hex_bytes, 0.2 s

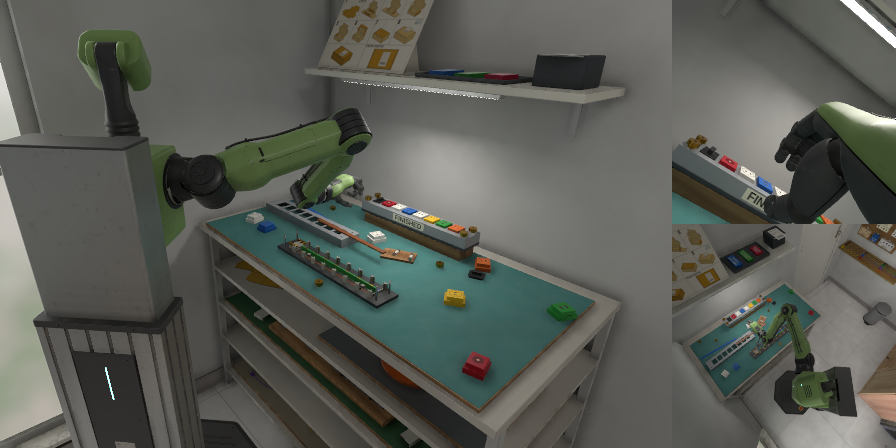R 64 476 1317, 54 70 46, 54 -71 46, 35, tips 15 22 124, 24 73 125, 6 72 126, -10 40 66. Base. Camera 1483, 1 40 92, 100 -1 0

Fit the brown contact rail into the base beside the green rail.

7FC76789D800800800A0A800800800800800800800800800800800800800800800
